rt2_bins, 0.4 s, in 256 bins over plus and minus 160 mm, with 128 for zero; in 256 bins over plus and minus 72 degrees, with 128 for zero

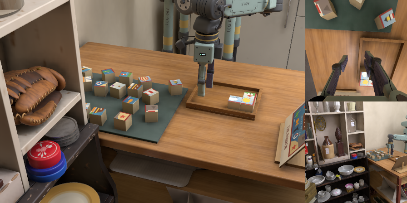R 737 174 96, 0 0 -100, -100 -4 0, 46. Base. Camera 1742 383 657, -80 -30 -52, -34 94 -1

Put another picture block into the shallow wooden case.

0 164 48 132 128 128 134 157 128 128 128
